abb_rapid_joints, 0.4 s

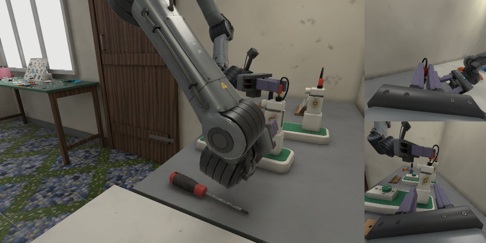R joints 39 13 -76 14 -57 80 144, 451 -100 939, 13 99 1, 93 -12 36, 44. L joints 21 30 -87 86 45 6 -142, 465 1 1028, 79 -61 1, -61 -79 -1, 13. Torso joints 641. Base. Camera 530 -627 1127, -48 82 -32, 87 50 -2
T_ROB_R: MoveAbsJ [38.9,13.3,-75.6,14.3,-57.4,80.4,143.5], vmax, fine, tool0;
T_ROB_R: g_MoveTo 44.1;
T_ROB_L: MoveAbsJ [21.3,30.0,-86.7,86.4,45.0,6.1,-141.8], vmax, fine, tool0;
T_ROB_L: g_MoveTo 12.5;
Set_torso [641.0];
Set_base [0.0,0.0,0.0];

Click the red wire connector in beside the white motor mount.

T_ROB_R: MoveAbsJ [38.9,13.3,-75.6,14.3,-57.5,80.3,143.4], vmax, fine, tool0;
T_ROB_L: MoveAbsJ [20.8,28.9,-86.6,84.0,45.3,7.4,-141.2], vmax, fine, tool0;
T_ROB_L: g_MoveTo 0.4;
Set_base [-0.1,0.1,0.0];
